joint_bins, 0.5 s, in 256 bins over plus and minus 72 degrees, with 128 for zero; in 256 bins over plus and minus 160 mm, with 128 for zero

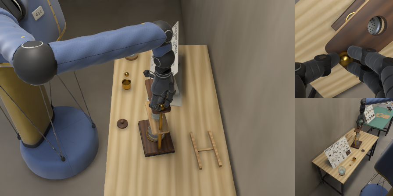R joints 117 43 -118 101 -77 17 80, 782 -304 359, 0 1 -100, 41 91 0, 13, tips 0 -19 176, 15 15 177, -15 17 178. Torso joints 732. Base. Camera 924 -1182 1421, -15 64 -75, 97 23 1

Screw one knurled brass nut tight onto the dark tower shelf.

127 128 129 128 127 128 141 1 128 128 128 128 128 128 128 128 128 129 128 128 128
